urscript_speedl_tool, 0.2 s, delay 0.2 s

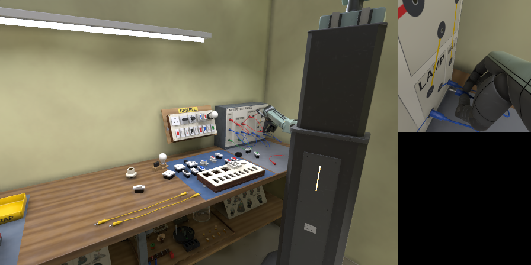R 537 463 1688, -22 92 33, 84 0 54, 0, tips 23 44 128, 25 69 131, 8 54 76, -13 52 67. Base. Camera 551, 0 26 96, 100 0 0

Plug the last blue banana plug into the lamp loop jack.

speedl(in_tool([0.023, -0.010, 0.012, -0.07, -0.03, 0.07]), a=5)
rq_move(255)
set_thumb([0.000, 0.000, 0.000])
set_index([0.000, 0.000, 0.000])
set_middle([0.000, 0.000, 0.000])
set_ring([0.000, 0.000, 0.000])
set_base([0.000, 0.000, 0.00])
